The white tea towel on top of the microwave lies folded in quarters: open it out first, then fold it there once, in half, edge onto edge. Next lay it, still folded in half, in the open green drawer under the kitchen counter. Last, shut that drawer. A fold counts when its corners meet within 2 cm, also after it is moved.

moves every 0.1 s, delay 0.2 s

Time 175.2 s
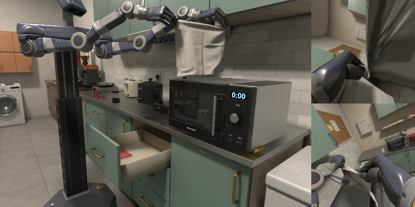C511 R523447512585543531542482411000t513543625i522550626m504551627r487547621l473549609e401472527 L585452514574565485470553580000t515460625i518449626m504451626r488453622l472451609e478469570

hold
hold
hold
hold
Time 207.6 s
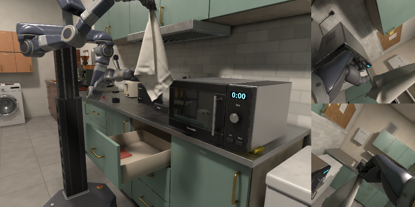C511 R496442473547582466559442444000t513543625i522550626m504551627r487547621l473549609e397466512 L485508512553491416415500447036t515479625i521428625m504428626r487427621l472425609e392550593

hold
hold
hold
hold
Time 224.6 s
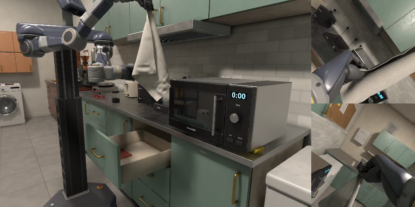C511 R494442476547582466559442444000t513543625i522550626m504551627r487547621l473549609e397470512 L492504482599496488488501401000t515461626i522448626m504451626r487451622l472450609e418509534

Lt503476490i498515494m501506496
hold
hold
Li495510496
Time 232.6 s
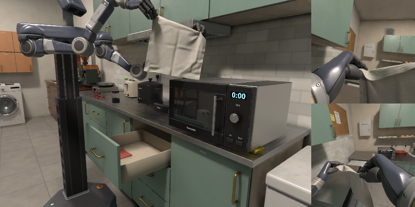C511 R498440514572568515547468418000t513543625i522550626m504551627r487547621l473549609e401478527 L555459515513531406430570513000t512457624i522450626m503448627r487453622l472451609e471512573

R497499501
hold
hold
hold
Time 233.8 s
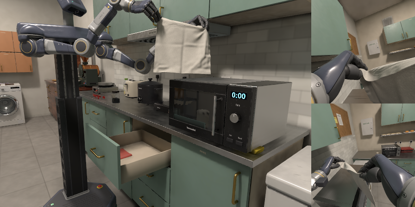C511 R505441525576561523548472417000t513543625i522550626m504551627r487547621l473549609e402479533 L564451526538553424447580529000t512456624i522450626m503448627r487453622l472451609e479500581

R509503519505498497500 L510496519513493487500
R509505520505498498500 L510499519513493488500
R509504519505498498500 L510500520513493488500
R509504518505498498500 L509500519512493489500
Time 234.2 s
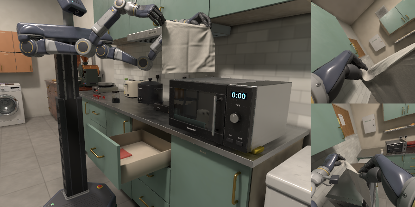C511 R510443534577556530549477416000t513543625i522550626m504551627r487547621l473549609e402478537 L570449535557558442460581542000t512456624i522450626m503448627r487453622l472451609e481498586

R508505517504498498500 L509502518512493490500
R507505515504498498500 L508503516511494491500
R506505514504498499500 L507503515510494493500
R504503511 L506502513508494495500
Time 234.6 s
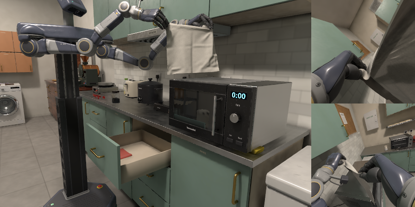C511 R515445541578552536551482416000t513543625i522550626m504551627r487547621l473549609e402477539 L575450543570558458467578552000t512456624i522450626m503448627r487453622l472451609e482498589

R502502509502499499500 L504502510506496496500
R501501507 L503502507504497496500
R500502505501500500500 L502501506503497497500
hold
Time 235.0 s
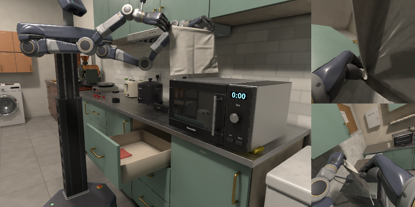C511 R518447547577549540553485416000t513543625i522551626m504551627r487547621l473549609e402476542 L579451549578556472469574560000t512456624i522450626m503448627r487453622l472451609e482499591

R497499501
L498500500
hold
hold
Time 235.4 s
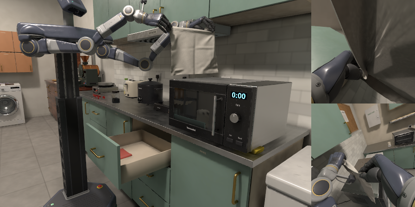C511 R519448548577549540553486416000t513543625i522551626m504551627r487547621l473549609e402475543 L580452551580555475469573561000t512456624i522450626m503448627r487453622l472451609e482499592

hold
hold
hold
hold
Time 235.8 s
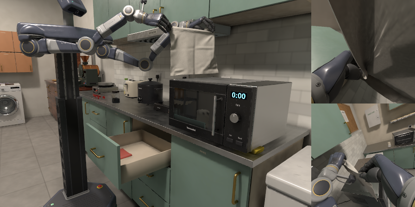C511 R519448548577549540553486416000t513543625i522551626m504551627r487547621l473549609e402475543 L580452550580555475469573561000t512456624i522450626m503448627r487453622l472451609e482499592

hold
hold
hold
hold
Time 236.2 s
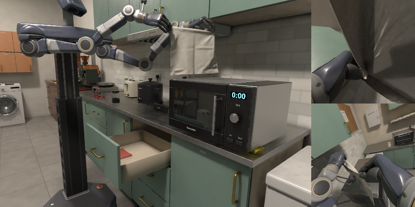C511 R519448548577549540553486416000t513543625i522551626m504551627r487547621l473549609e402475542 L580452550580555475469573561000t512456624i522450626m503448627r487453622l472451609e482499592

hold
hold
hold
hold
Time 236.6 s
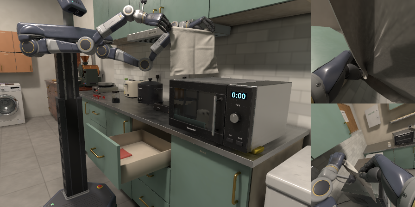C511 R519448548577549540553486416000t513543625i522551626m504551627r487547621l473549609e402475542 L580452550580555475469573561000t512456624i522450626m503448627r487453622l472451609e482499592

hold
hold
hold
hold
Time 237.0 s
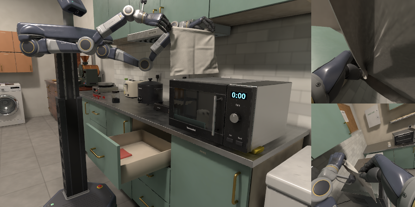C511 R519448548577549540553486416000t513543625i522551626m504551627r487547621l473549609e402475542 L580452550580555475469573561000t512456624i522450626m503448627r487453622l472451609e482499592

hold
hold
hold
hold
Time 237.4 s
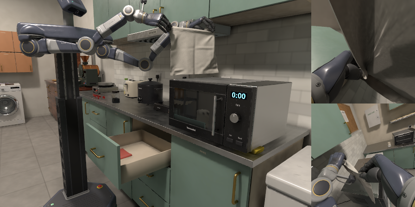C511 R519448548577549540553486416000t513543625i522551626m504551627r487547621l473549609e402475542 L580452550580555475469573561000t512456624i522450626m503448627r487453622l472451609e482499592

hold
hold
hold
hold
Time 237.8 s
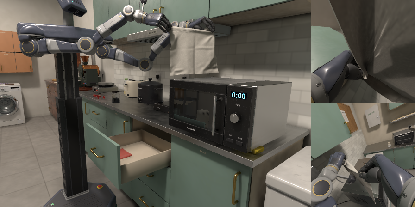C511 R519448548577549540553486416000t513543625i522551626m504551627r487547621l473549609e402475542 L580452550580555475469573561000t512456624i522450626m503448627r487453622l472451609e482499592

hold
R493502502500499500500 L495501503496499499500
R489504505 L492504507492499498500
R489505507 L491507508492500498500
R489505508 L491507508492499498500
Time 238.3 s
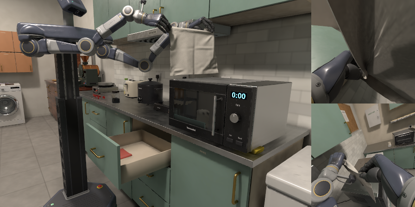C511 R518449549577549541553486417000t513543625i522551626m504551627r487547621l473549609e402476542 L579452551581553474469576557000t512456624i522450626m503448627r487453622l472451609e482501592

R489505508 L491506509492499498500
R489505508501500500500 L490505508493500498500
R489504507505501500500 L491505508493500499500
R490506504510503500500 L492507505493500499500
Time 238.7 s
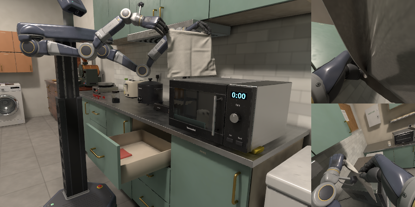C511 R514451552577549541553486417000t513543625i522551626m504551627r487547621l473549609e402483544 L575455555582547468471583548000t512456624i522450626m503448627r487453622l472451609e478510592

R493510489512505499500 L495510491495500500500
R497515473511506499500 L498514476498501503500
R499521462511507500500 L500520465501501506500
R499527459512507499500 L501526461503501509500
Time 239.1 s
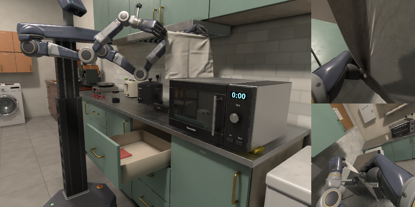C511 R512455550580543543548498412000t513543625i522551626m504551627r487547621l473549609e401488545 L573459553582544464471587541000t512456624i522450626m503448627r487453622l472451609e474516591

R498532460511507499500 L500530462504501510500
R498534462511507499500 L500530465504500510500
R499534465511507499500 L501531468504500510500
R501535467511507499500 L502530470504501509500
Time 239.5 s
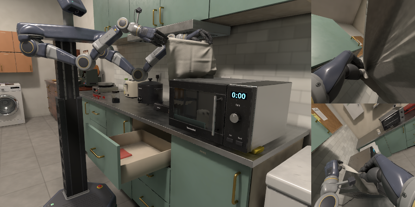C511 R513470530585534541538515409000t513543625i522551626m504550627r487547621l473549609e399500538 L574474534573559466459579546000t512456624i522450626m503448627r487453622l472451609e472516582

R502535467511507498500 L503530469503501508500
R502536466511507498500 L504530468502500508500
R501536466511507499500 L503529468502500507500
R501535466511507498500 L503529469502500506500
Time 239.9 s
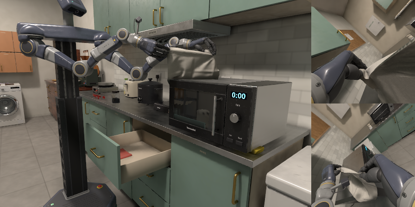C511 R515483517589526537530528409000t513543625i522551626m504550627r487547621l473549609e397506535 L576487522565568468450571549000t512456624i522450626m503448627r487453622l472451609e472515578

R502534469511506498500 L503528470502500506500
R502533470511506498500 L503527471502500506500
R501530471511507498500 L502525473502499507500
R501528473511507498500 L503523475502499507500
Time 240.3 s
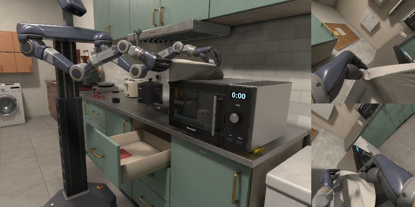C511 R517499502593518532522543412000t513543625i522551626m504550627r487547621l473549609e394511531 L578501508557576470443564552000t512456624i522450626m503448627r487453622l472451609e471511572

R501523477511506498500 L503519478501499505500
R501519481511506497500 L501515483499498503500
R501514487511505497500 L500511488496497499500
R501509492510504498500 L500508493495496496500
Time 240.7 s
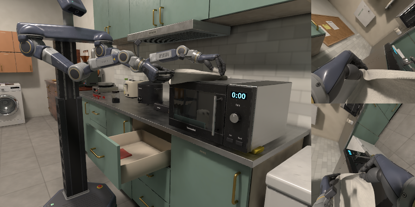C511 R519511490596510525515557419000t513543625i522551626m504550627r487547621l473549609e394510528 L580511497550582472436557552000t512456624i522450626m503448627r487453622l472451609e473501566

R499503497506503499500 L498505497496498497500
hold
hold
hold
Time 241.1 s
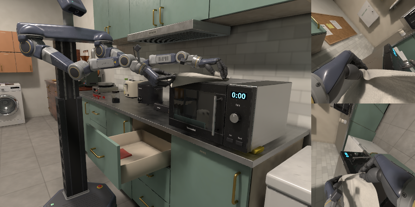C511 R520515487598505521512566426000t513543625i522551626m504550627r487547621l473549609e395508526 L581515494554578469436562546000t512456624i522450626m503448627r487453622l472451609e472500565

hold
hold
R498499500
R498499499
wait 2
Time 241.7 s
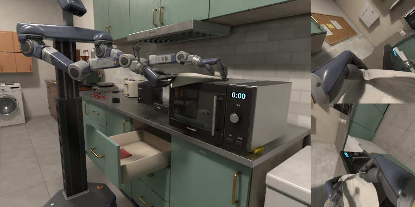C511 R520515487598505521512566426000t513543625i522551626m504550627r487547621l473549609e395508526 L581515494554578469436562546000t512456624i522450626m503448627r487453622l472451609e472501565

hold
R497502497506504496500
R498505493512507493500
R499506492513506494500
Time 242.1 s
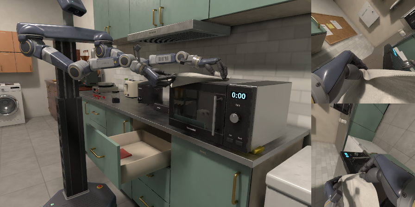C511 R520514486598504520512567426000t513543625i522551626m504550627r487547621l473549609e395508526 L581514494554578469436562546000t512456624i522450626m503448627r487453622l472451609e472501565

R498502492511505496500
R497501495
R497499499502500499500
R497498500
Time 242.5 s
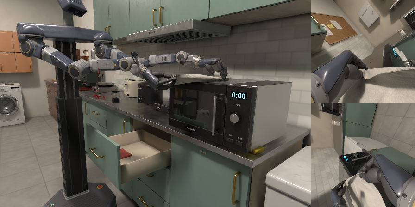C511 R521517482599494511512578438000t513543625i522551626m504550627r487547621l473549609e395507525 L581515494554578469436562546000t512456624i522450626m503448627r487453622l472451609e472501565

R497498500500500500500
hold
R497499501
R497498502499500500500 L498498502
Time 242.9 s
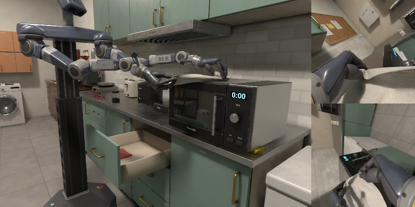C511 R521517482599493511512578439000t513543625i522551626m504550627r487547621l473549609e395506525 L581514494554578469436562546000t512456624i522450626m503448627r487453622l472451609e472501565

R497492507492498502500 L498494506500501499500
R498485512485495505500 L498489511500503498500
R499481517482494506500 L498486514500504498500
R499478520482494505500 L499483516500504498500
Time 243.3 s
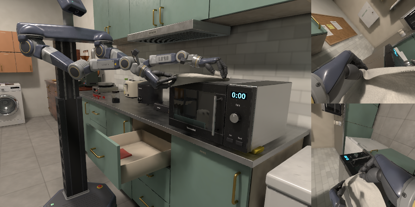C511 R521515484599497514512573433000t513543625i522551626m504550627r487547621l473549609e395507526 L581513495554578469438562547000t512456624i522450626m503448627r487453622l472451609e472501565

R499478520482493505500 L499483516500504499500
R499478520482493505500 L499484515500504499500
R499477520482494505500 L499483515500503498500
R499477520481494505500 L499483515500503498500
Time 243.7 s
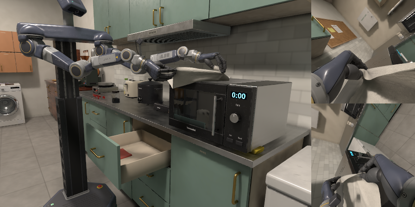C511 R521506493597511523514553416000t513543625i522550626m504550627r487547621l473549609e396507528 L582507502554577466442564551000t512456624i522450626m503448627r487453622l472451609e473504569

R499477520481493505500 L499483516499504499500
R500478521482493505500 L499482516499504499500
R500477520482493504500 L499483516500504499500
R499478520482493505500 L499484515500504499500
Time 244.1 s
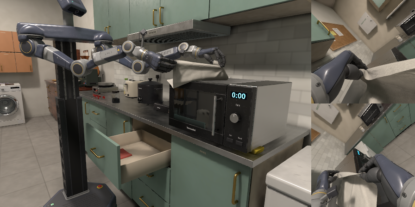C511 R522497502593526527520528406000t513543625i522550626m504550627r487547621l473549609e397505530 L583500509554575462446565554000t512456624i522450625m503448627r487453622l472451609e475504573

R499479521482493505500 L499485516500504499500
R500480523482493504500 L499488517500504498500
R499489525482493505500 L499494520499503498500
R499498526481493505500 L499502520499503499500
